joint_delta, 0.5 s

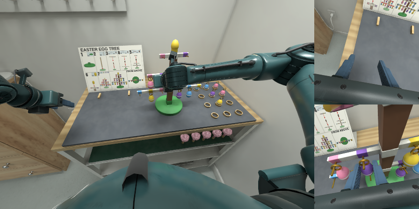R joints 101 36 -102 119 40 -77 91, 541 -101 1062, 81 2 -58, 3 -100 0, 29. L joints 72 78 -67 122 66 -71 45, 478 339 1026, 57 0 -82, -1 -100 0, 56. Torso joints 408. Base. Camera 110 -12 1339, 71 -10 -70, -14 -99 0

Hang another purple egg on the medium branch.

R495497498492495505499515
